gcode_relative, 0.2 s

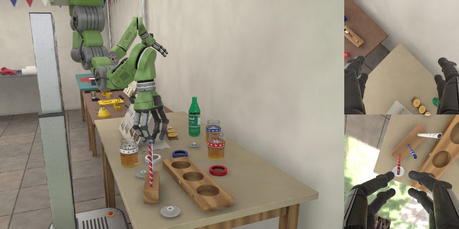R 214 -706 231, 6 -12 -99, 89 46 0, 24, tips 18 -20 147, 18 20 147, -18 20 147, -18 -20 147. L 551 380 415, 51 13 -85, 63 -73 26, 126, tips 18 74 147, 18 -74 147, -18 -74 147, -18 74 147. Base. Camera -25 -1591 543, 32 91 -25, 94 -33 -1

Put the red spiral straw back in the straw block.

T1 G91 G1 X-3.0 Y-8.7 Z1.2 A0.3 B0.0 C-4.9 S24.4
T2 G91 G1 X0.0 Y-0.6 Z0.2 A0.1 B0.0 C0.0 S126.1
